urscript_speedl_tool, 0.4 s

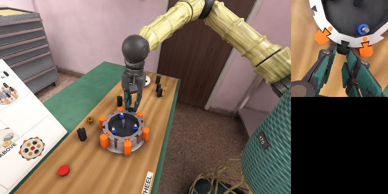R -14 381 446, 1 100 0, -97 1 24, 22. Camera 463, 6 60 80, 99 -10 0

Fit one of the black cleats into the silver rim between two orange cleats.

speedl(in_tool([0.001, -0.001, 0.015, 0.00, 0.00, 0.02]), a=5)
rq_move(170)
